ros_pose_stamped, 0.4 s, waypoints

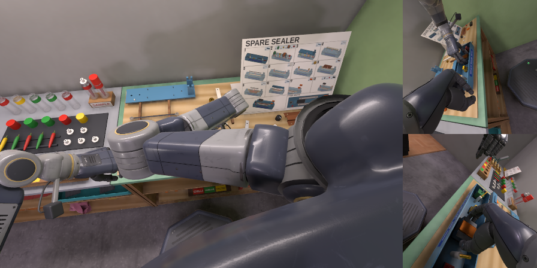R 368 -176 55, 0 -1 -100, 37 93 -1, 53, tips 16 12 124, 24 80 125, 7 80 125, -10 42 56, -22 42 51. L 362 101 136, 0 0 -100, -2 100 0, 0, tips 15 -38 124, 16 -56 126, 7 -43 74, -10 -40 66, -22 -39 60. Base. Head -30 60. Camera 91 -32 683, 43 -25 -87, -50 -87 0
right_pose: {position: {x: 0.3678, y: -0.1758, z: 0.0550}, orientation: {x: -0.188, y: -0.982, z: 0.006, w: 0.001}}
right_gripper: {position: 0.0534}
right_thumb: {thumb_x: 0.0159, thumb_y: 0.0116, thumb_z: 0.1244}
right_index: {index_x: 0.0237, index_y: 0.0801, index_z: 0.1251}
right_middle: {middle_x: 0.0066, middle_y: 0.0799, middle_z: 0.1250}
right_ring: {ring_x: -0.0100, ring_y: 0.0424, ring_z: 0.0560}
right_little: {little_x: -0.0220, little_y: 0.0422, little_z: 0.0508}
left_pose: {position: {x: 0.3623, y: 0.1010, z: 0.1357}, orientation: {x: -0.010, y: 1.000, z: -0.001, w: 0.001}}
left_gripper: {position: 0.0000}
left_thumb: {thumb_x: 0.0150, thumb_y: -0.0384, thumb_z: 0.1239}
left_index: {index_x: 0.0160, index_y: -0.0560, index_z: 0.1258}
left_middle: {middle_x: 0.0066, middle_y: -0.0435, middle_z: 0.0740}
left_ring: {ring_x: -0.0103, ring_y: -0.0400, ring_z: 0.0657}
left_little: {little_x: -0.0217, little_y: -0.0387, little_z: 0.0600}
base: {forward: 0.0000, left: 0.0000, turn_left: 0.000}
head: {pan: -0.524, tilt: 1.046}

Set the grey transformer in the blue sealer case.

right_pose: {position: {x: 0.3674, y: -0.1756, z: 0.0557}, orientation: {x: -0.188, y: -0.982, z: 0.007, w: 0.001}}
right_gripper: {position: 0.0643}
right_thumb: {thumb_x: 0.0149, thumb_y: 0.0067, thumb_z: 0.1244}
right_index: {index_x: 0.0238, index_y: 0.0861, index_z: 0.1252}
right_middle: {middle_x: 0.0067, middle_y: 0.0860, middle_z: 0.1250}
right_ring: {ring_x: -0.0100, ring_y: 0.0414, ring_z: 0.0600}
right_little: {little_x: -0.0220, little_y: 0.0412, little_z: 0.0538}
left_pose: {position: {x: 0.3623, y: 0.1010, z: 0.1358}, orientation: {x: -0.010, y: 1.000, z: -0.001, w: 0.001}}
left_thumb: {thumb_x: 0.0151, thumb_y: -0.0383, thumb_z: 0.1239}
left_index: {index_x: 0.0165, index_y: -0.0563, index_z: 0.1258}
left_middle: {middle_x: 0.0065, middle_y: -0.0431, middle_z: 0.0736}
left_little: {little_x: -0.0214, little_y: -0.0387, little_z: 0.0601}
base: {forward: 0.0000, left: -0.0001, turn_left: 0.000}
